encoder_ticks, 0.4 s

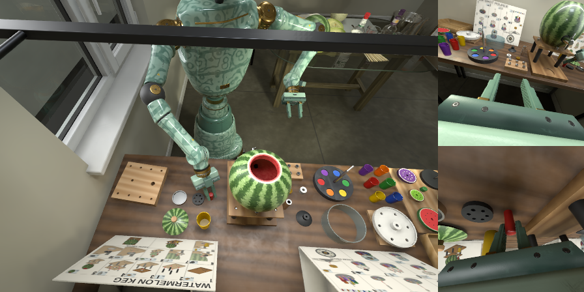R joints 83 33 -115 61 -121 32 -142, 670 -294 39, 57 4 -82, -8 100 0, 20. L joints 58 72 -96 122 -35 -40 -57, 479 247 146, 87 -39 -31, -42 -91 -2, 44. Torso joints 360. Base. Camera 958 -393 877, -51 23 -83, 40 92 1
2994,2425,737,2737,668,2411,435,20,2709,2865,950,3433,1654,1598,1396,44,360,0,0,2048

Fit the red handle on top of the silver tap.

3039,2455,729,2810,639,2454,460,12,2708,2865,950,3433,1654,1598,1396,44,360,0,0,2048
